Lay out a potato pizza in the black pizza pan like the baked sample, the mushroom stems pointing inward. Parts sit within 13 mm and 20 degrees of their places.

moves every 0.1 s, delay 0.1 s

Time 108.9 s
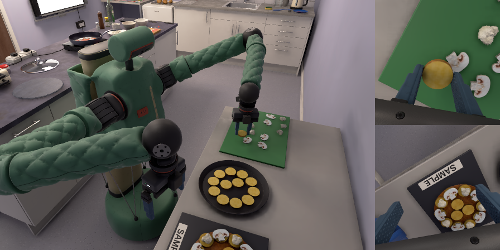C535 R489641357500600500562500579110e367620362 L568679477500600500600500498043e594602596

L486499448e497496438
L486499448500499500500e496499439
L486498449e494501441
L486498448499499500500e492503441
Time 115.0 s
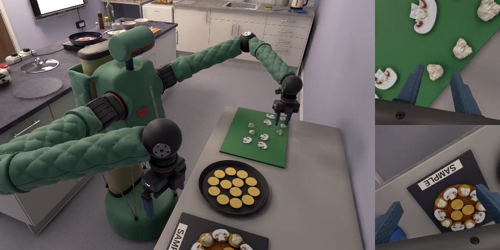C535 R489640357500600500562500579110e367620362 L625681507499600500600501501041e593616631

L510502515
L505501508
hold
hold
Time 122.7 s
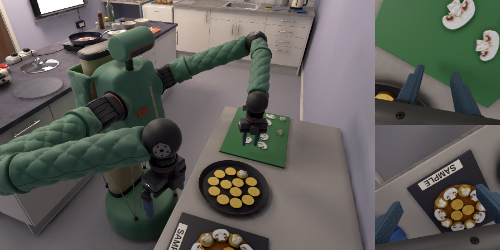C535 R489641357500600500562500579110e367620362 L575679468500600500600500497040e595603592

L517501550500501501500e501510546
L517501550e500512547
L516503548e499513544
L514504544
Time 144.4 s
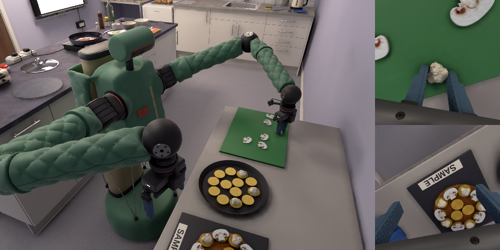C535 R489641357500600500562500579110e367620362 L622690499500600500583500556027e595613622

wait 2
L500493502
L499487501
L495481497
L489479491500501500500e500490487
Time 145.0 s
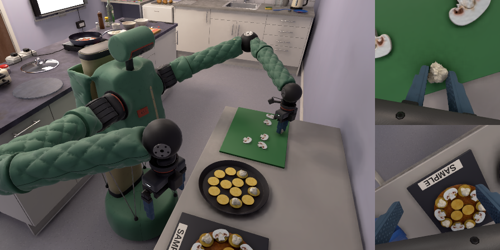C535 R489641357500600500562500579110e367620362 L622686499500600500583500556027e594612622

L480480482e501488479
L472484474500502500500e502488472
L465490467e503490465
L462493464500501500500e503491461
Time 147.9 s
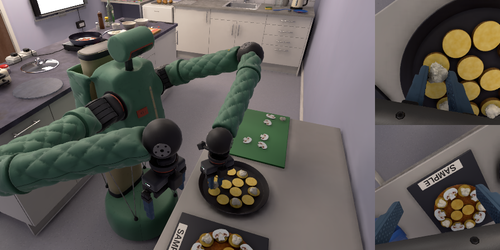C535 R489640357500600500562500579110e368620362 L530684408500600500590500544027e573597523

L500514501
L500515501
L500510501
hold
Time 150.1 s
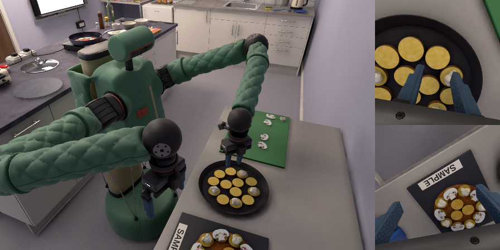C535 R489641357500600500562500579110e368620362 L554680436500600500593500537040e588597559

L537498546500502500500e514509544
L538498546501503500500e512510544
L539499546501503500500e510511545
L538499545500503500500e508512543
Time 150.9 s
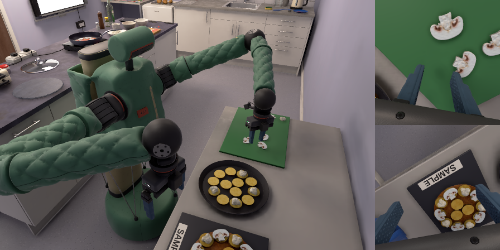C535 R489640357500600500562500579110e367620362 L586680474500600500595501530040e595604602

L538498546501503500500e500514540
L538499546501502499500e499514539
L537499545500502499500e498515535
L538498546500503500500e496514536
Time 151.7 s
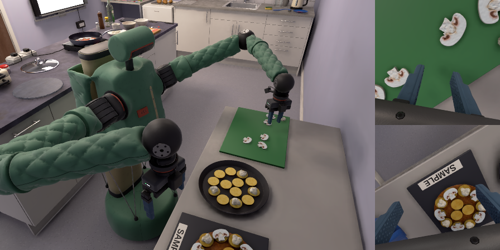C535 R489640357500600500562500579110e367620362 L617680511499600500597501523040e590615637

L534504540500502500500e496514520
L527504533500503500500e497511514
L519503524
L512502516
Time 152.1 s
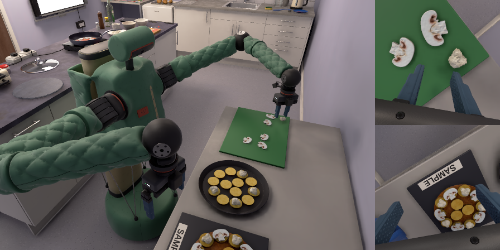C535 R489641357500600500562500579110e367620362 L630682526500600499598501519040e587620646

L505500507501501500500
hold
hold
L499499501
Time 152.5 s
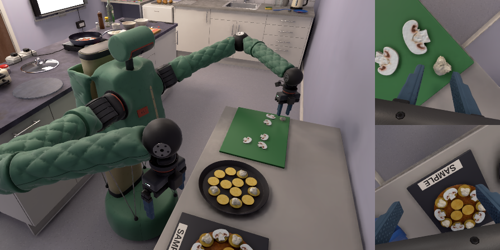C535 R489640357500600500562500579110e367620362 L633682529499600500598501518040e587620647

hold
hold
L503507502500502500500
L507516503500504500500
L507519503500505500500
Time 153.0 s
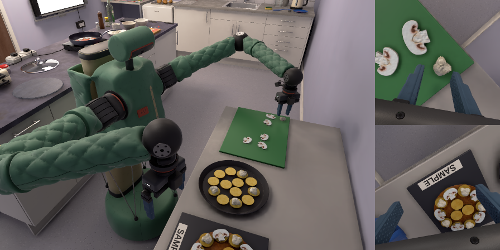C535 R489640357500600500562500579110e367620362 L633685529499600500599500517040e588622647

L504516503499504500500
L500508502
L499502501500501499500
hold
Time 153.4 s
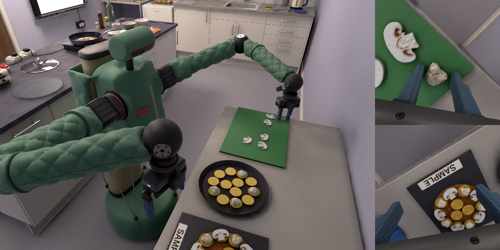C535 R489640357500600500562500579110e367620362 L635690530499600500599501512040e588624647

hold
L500499501
L500499501500500500497
L500499501500500500496
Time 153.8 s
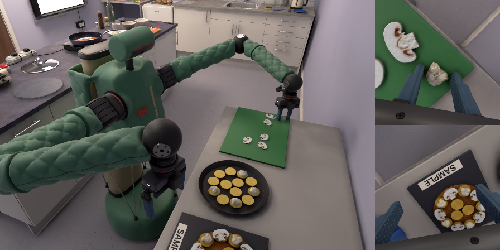C535 R489641357500600500562500579110e367620362 L635690529500600500599500512040e588624647

hold
L499499501500500500497
hold
L499499501499500500497
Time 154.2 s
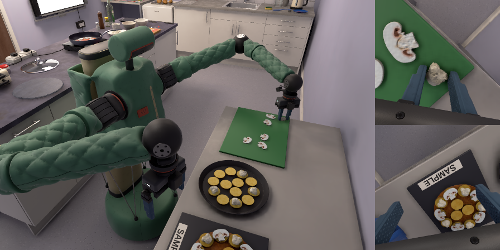C535 R489640357500600500562500579110e367620362 L635691529500600500599500512033e588624647

hold
L500498502500500500500
hold
L499499501500500500497
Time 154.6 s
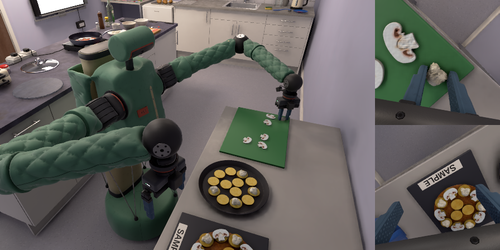C535 R489640357500600500562500579110e367620362 L635690530500600500599500512031e588624647

L499499500500500500496
L499499501500500500509
L500499501500500500509e502497494
hold
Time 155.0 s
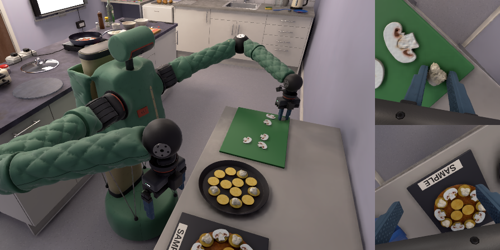C535 R489641357500600500562500579110e367620362 L635691530500600500599500512030e588624647

hold
L499498501
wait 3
L499493501
L499487500
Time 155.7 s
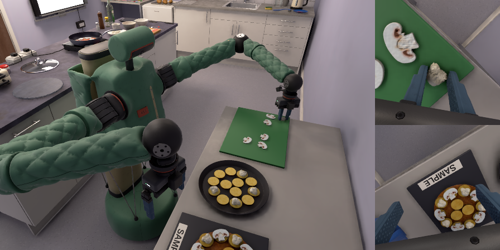C535 R489640357500600500562500579110e367620362 L635690530500600500599500512030e588623647

L495481496500497500500
L489479491500493500500
L481481482500490500500e504487483
L473484474500489500500e506485477
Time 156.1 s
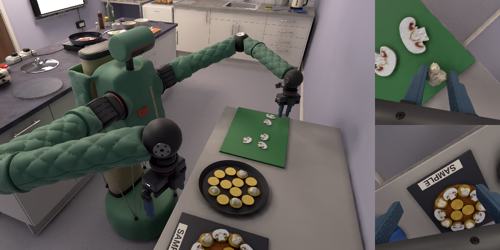C535 R489640357500600500562500579110e367620362 L631682526500600500598500520030e588620645

L466488466500488500500e508486472
L462493463500488500500e509487468
L460497461500488500500e509486465
L460498462499489500500e508486464
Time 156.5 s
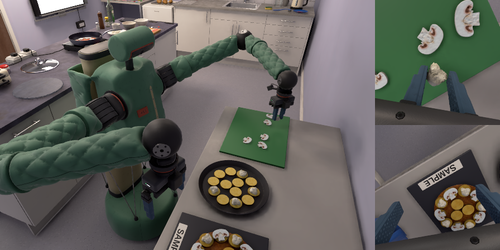C535 R489641357500600500562500579110e367620362 L616680510500600501593499537030e591613634

L460498462499489501500e507486463
L459498462499488501500e507487459
L460499461500488500500e507489457
L460499461500488500500e506489455
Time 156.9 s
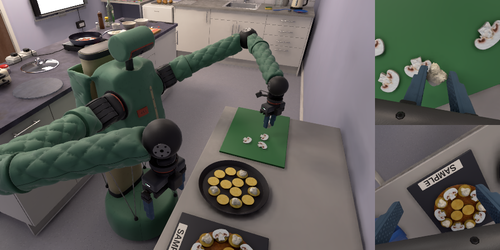C535 R489641357500600500562500579110e367620362 L600679494500600500586500552030e593607619

L460499461499488500500e503486453
L460499462499488500500e502486453
L459499462499489500500e501488451
L460499462500489501500e499489450
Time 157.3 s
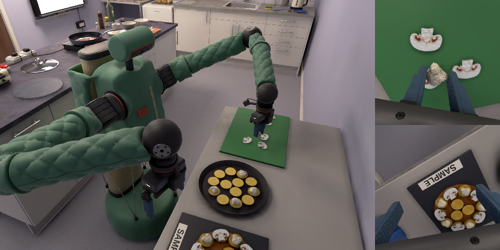C535 R489640357500600500562500579110e367620362 L584680477500600500576500565030e593600602

L460498462500488501500e497489448
L461498462499488500500e495490449
L461498462499489500500e494491449
L460499462499489500500e492492448
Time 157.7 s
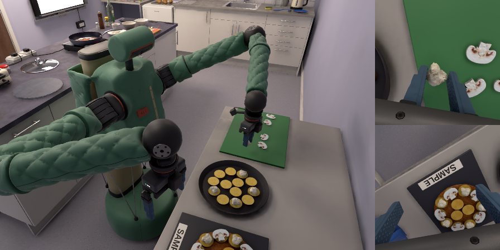C535 R489641357500600500562500579110e367620362 L567680461500600500564500577030e591594582

L460499462500488500500e489492446
L460501462500488500500e487493445
L461503462499488500500e486495446
L461504462499488500500e485497447
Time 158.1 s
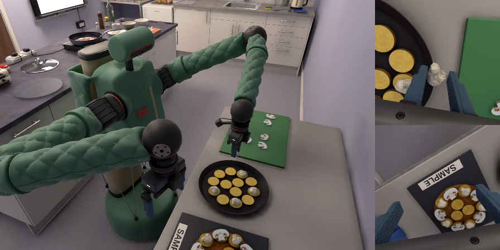C535 R489641357500600500562500579110e368620362 L551680444500600501549499587030e585590561

L465505468499489500500e485500452
L471505473499489500500e486501458
L480504481499490500500
L487502489499492500500
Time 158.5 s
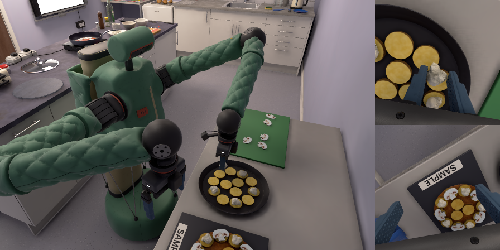C535 R489641357500600500562500579110e368620362 L539683432500600500535500594030e579588546

L494501496
hold
hold
hold
L500506501
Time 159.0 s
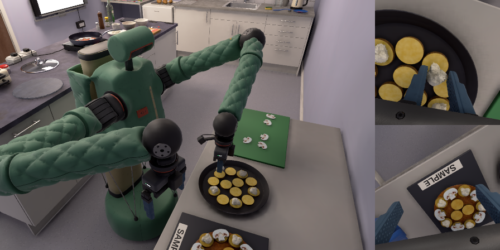C535 R489640357500600500562500579110e368620362 L538684431500600500532500595030e579588544

L500513501
L500515501
L500510501
hold
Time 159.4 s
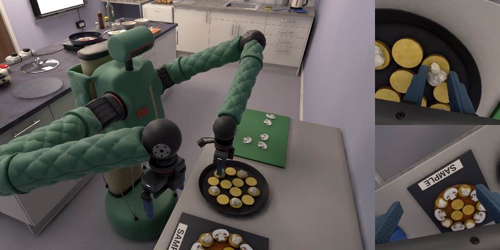C535 R489641357500600500562500579110e368620362 L538689430500600500532500595030e580591543

L499500502500500500510
L499499502
hold
hold
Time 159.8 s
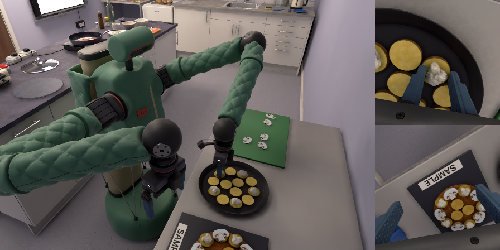C535 R489640357500600500562500579110e368620362 L537690431500600500532500595040e580591542

hold
hold
L500493501e498500495
L501487502
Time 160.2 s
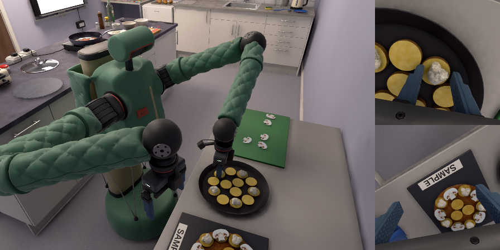C535 R489641357500600500562500579110e368620362 L538689431500600500532500595040e579590543

L505482506500505500500
L511481511500511500507
L521481518500515500500
L530485525500518500500e515509528
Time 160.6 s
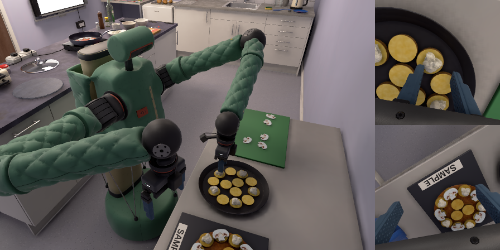C535 R489641357500600500562500579110e368620362 L542682434500600500544500590040e582589550

L537490531500519500500e517512534
L541493535500519500500e518515538
L543496536500519500500e518518539
L544498536500519500500e517519539
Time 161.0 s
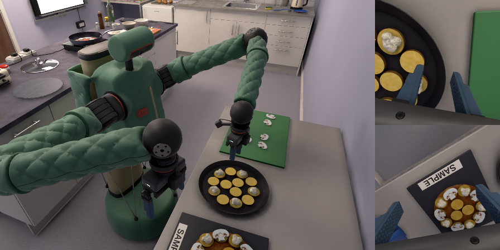C535 R489640357500600500562500579110e368620362 L559679448500600500567500574047e589594568

L543500536501518500500e515519537
L544501537501519500500e513519538
L544502537500519500500e511520537
L543503536500519499500e510521535
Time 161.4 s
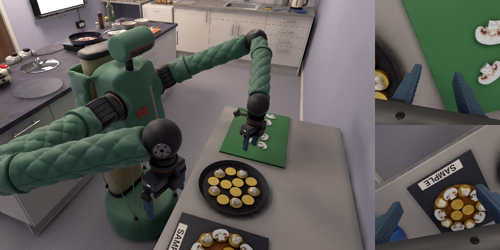C535 R489641357500600500562500579110e367620362 L575680460499600500583501557047e593599582

L539504532500519499500e508520529
L532505526500519500500e506517522
L521504518500516500500
L513502512500512499500
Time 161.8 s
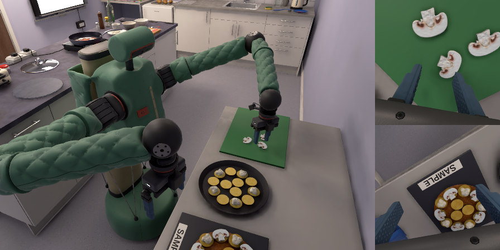C535 R489640357500600500562500579110e367620362 L591682473499600500595501530047e596607599

L506500506
L502499503500502500500
L500499502
hold
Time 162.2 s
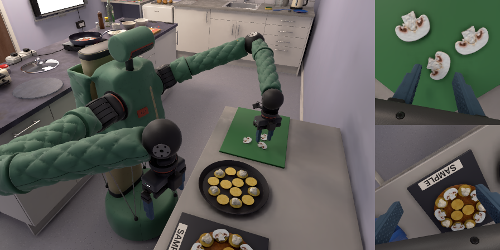C535 R489641357500600500562500579110e367620362 L592683475500600500597500524047e596608600

L500500502
L500507502
L500515502
L500518502
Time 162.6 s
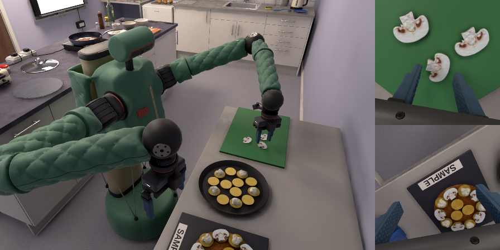C535 R489641357500600500562500579110e367620362 L592686475500600500597500525047e597610600

L500515501
L499509502
L499503502
hold
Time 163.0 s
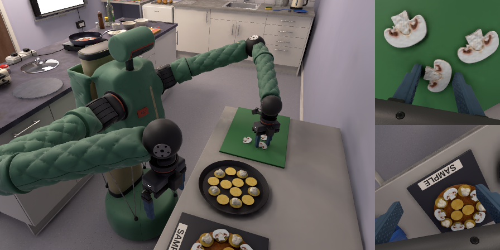C535 R489641357500600500562500579110e367620362 L592691475500600500597500525047e598612600

L500498501500500500486
hold
hold
hold
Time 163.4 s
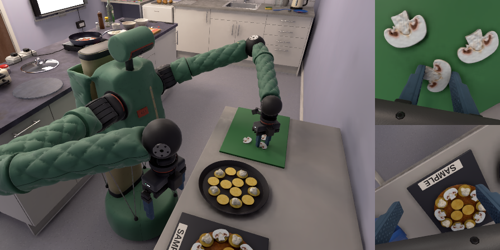C535 R489641357500600500562500579110e367620362 L593691475500600500597500525037e598612600

hold
hold
L500493501e500498494
L499487500e499495493
L496481495500499500500e498492489
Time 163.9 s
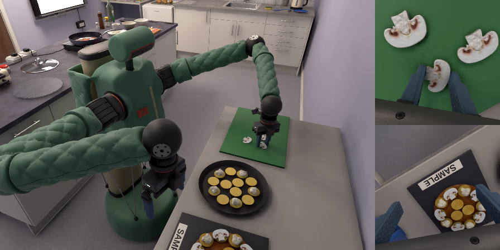C535 R489641357500600500562500579110e367620362 L593689475500600500597500525035e597610600

L493478488500497500500
L488479476500496500500
L484484465500495500500e498492459
L479489455500495500500e496491447
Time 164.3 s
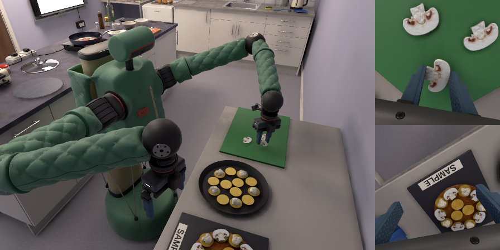C535 R489640357500600500562500579110e367620362 L589682467500600500596500529034e596606590

L477493451500496500500e494493442
L474497448500496500500e493498440
L475500448499495499500e492502439
L475503447499495500500e490504439
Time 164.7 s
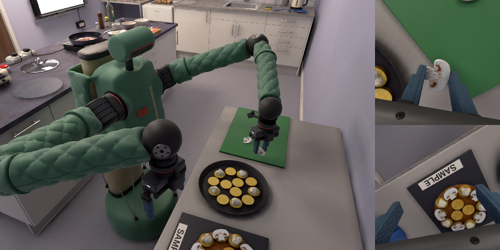C535 R489641357500600500562500579110e368620362 L580680446500600501594500535034e593603568

L476505450499495500500e488506441
L478506456499495500500e488508446
L482506464499496500500e489508455
L488504475499496500500
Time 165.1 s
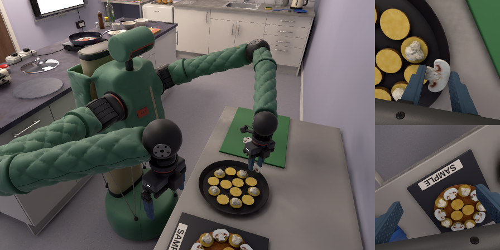C535 R489641357500600500562500579110e368620362 L570682426500600500591500542034e588603548

L492503485
L496501494500498500500
L499499499
L500498501499500500500
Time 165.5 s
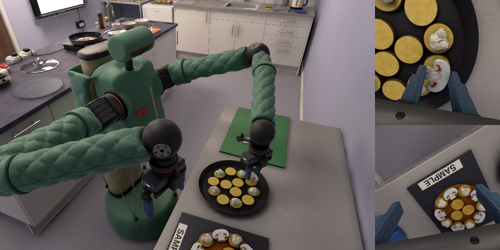C535 R489641357500600500562500579110e368620362 L567684420500600501589500545034e587604543

hold
hold
L500507501
L500514501
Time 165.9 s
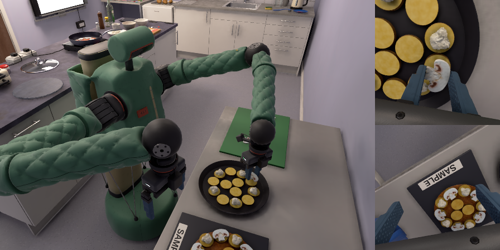C535 R489641357500600500562500579110e367620362 L567684420500600500589501545034e587605543

L500516501
L500509502
L499505502
L499501502500500499510
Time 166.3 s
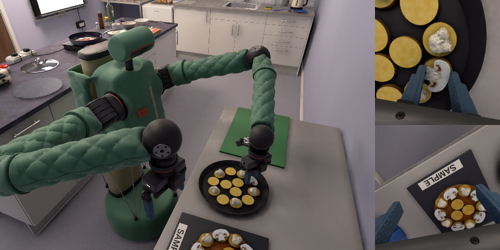C535 R489641357500600500562500579110e368620362 L568690420499600500589501545034e588608543

hold
L500498501500500500500
hold
hold
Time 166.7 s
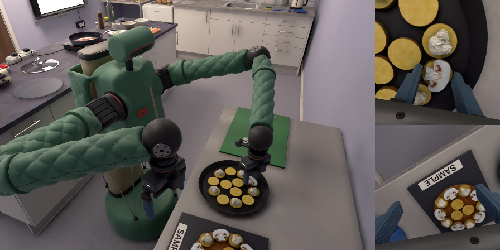C535 R489641357500600500562500579110e368620362 L568690419500600500589500545044e588608543

hold
hold
L499493502
L500487502e497497495
L502481507500502500500
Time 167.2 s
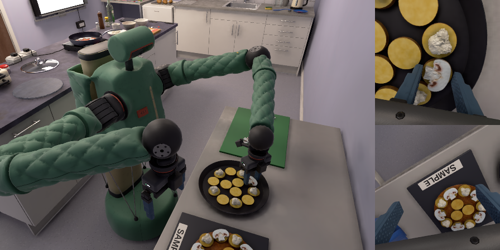C535 R489641357500600500562500579110e368620362 L568689420500600500589500545044e587606543

L505479514500503500503
L510481525500505500500
L515484535500505500500e509499528
L519489543500506500500e510499536
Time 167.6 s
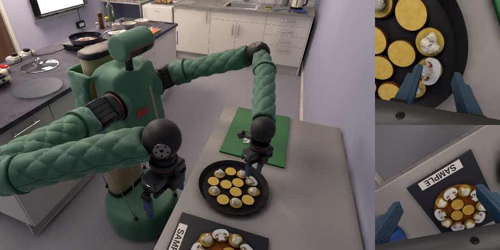C535 R489641357500600500562500579110e368620362 L571682426500600500592500540047e590603553

L520493548500506500500e511502541
L521496551500506500500e512506544
L521498551501506500500e511508544
L522499551501506500500e509508544
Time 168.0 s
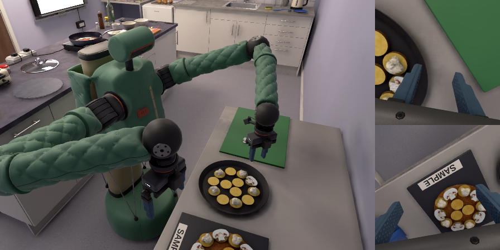C535 R489640357500600500562500579110e367620362 L579679446500600500595500532047e594603574

L521499550500506500500e507508543
L522498551500506500500e506509546
L521498550500506500500e504510544
L522499551501506500500e503512544
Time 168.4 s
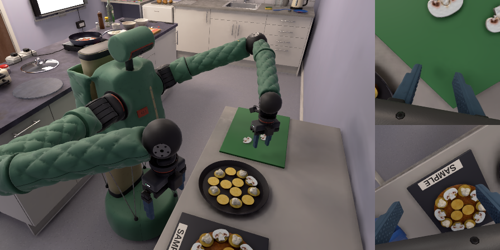C535 R489640357500600500562500579110e367620362 L588679466500600500597500524047e596606595

L521499550501506500500e501512544
L522499551500506500500e499513545
L521499550500506500500e497513544
L521499551500506500500e496514543
